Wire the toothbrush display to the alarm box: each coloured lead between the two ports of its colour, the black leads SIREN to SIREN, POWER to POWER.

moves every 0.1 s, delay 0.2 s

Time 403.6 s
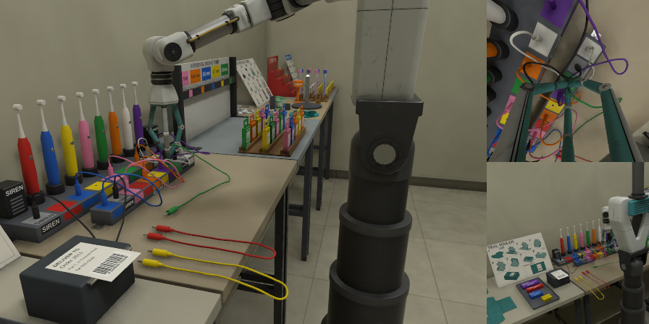C518 R443577516500600500595500470002t500493698i506503698m493504698e527471537

R502503499
hold
hold
R502501499t500507497i489494496m511493496
R502499499t500500499i497499498m504498498
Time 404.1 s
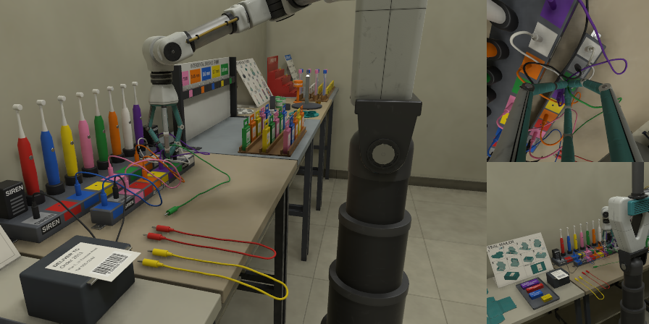C518 R443577516500600500595500470002t500493698i506503698m493504698e527471537

Rt500492501i505504501m495503501
Rt500491501i509506501m492505501
R501498499t500491501i509506501m492505501
Rt500496501i504503501m496502501
Rt500499500
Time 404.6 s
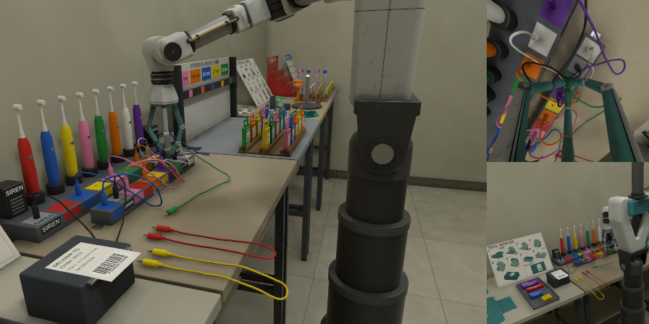C518 R444577516500600500595500470018t500485699i513507699m487508699e527471537

R501497499t500501500i499500500
R501492499500501500500
R501483499499503500500e503492502
R501468499498507501500e507486504
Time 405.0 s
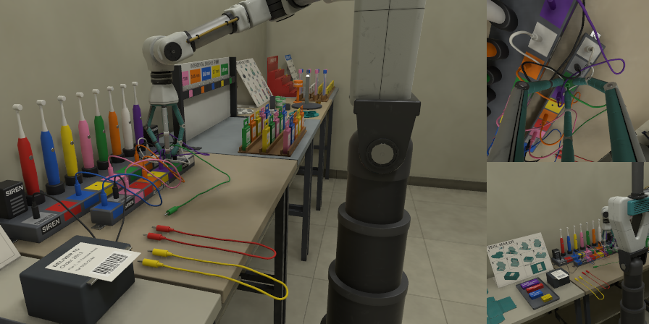C518 R444577516500600500595500470022t500483699i515509699m485509700e527471538

R501454499498511501500
R501443497497514501500
R503441496496517500500
R503452492495520499500
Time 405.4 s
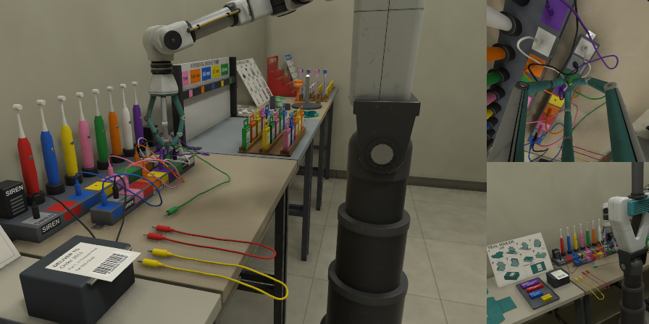C518 R444563516499600498591500460022t500483699i515509699m485509700e531465539

R505467489494522499500
R506483485494522498500
R507492483494522498500
R507498483494523498500
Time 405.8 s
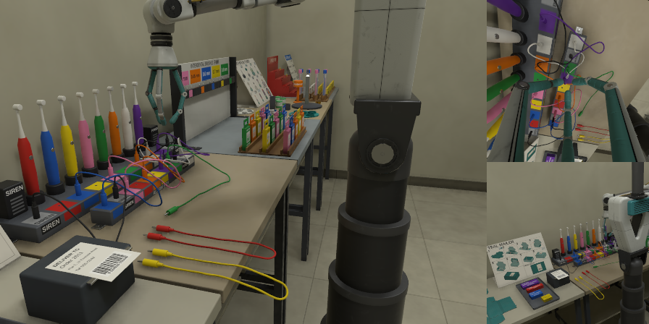C518 R445550514498600492581497441022t500483699i515509699m485509700e534461541

R508500482494523498500e506499503
R508500483493523498500e507498502
R508499482493522498500
R508500483493522498500
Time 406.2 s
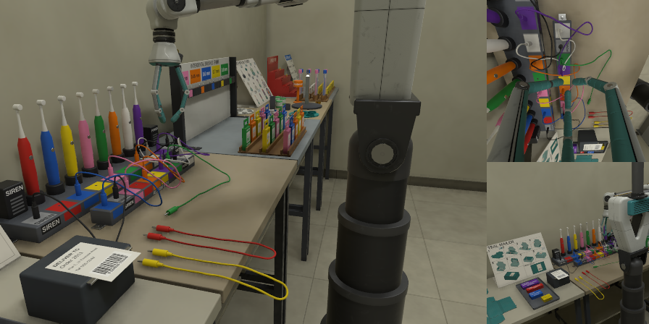C518 R447550508497599486562490422022t500483699i515509699m485509700e537461541

R507499483494522498500
R508500483494523498500
R508500482494523498500
R508500482494523498500
